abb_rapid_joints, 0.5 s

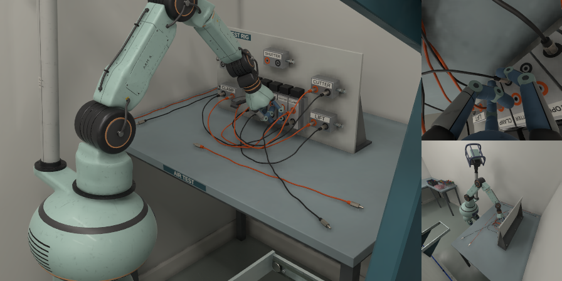R joints -3 27 102 -38 19 30, 587 -23 65, 43 -18 -88, 90 14 41, 26, tips 0 28 103, 15 9 146, -15 9 147. Torso joints 249. Base. Camera -644 -1115 778, 59 68 -43, 74 -67 -4
MoveAbsJ [-2.5,27.4,102.2,-38.0,19.5,30.4], vmax, fine, tool0;
g_MoveTo 25.8;
Set_thumb [0.0,28.1,102.7];
Set_index [15.2,8.6,146.4];
Set_middle [-14.9,8.5,146.7];
Set_torso [249.4];
Set_base [0.0,0.0,0.0];

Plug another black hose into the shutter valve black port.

MoveAbsJ [-2.8,27.0,103.9,-43.5,18.2,37.1], vmax, fine, tool0;
g_MoveTo 19.0;
Set_thumb [0.0,28.2,102.6];
Set_index [8.2,4.6,146.4];
Set_middle [-6.9,3.5,145.7];
Set_base [-0.1,0.0,0.0];
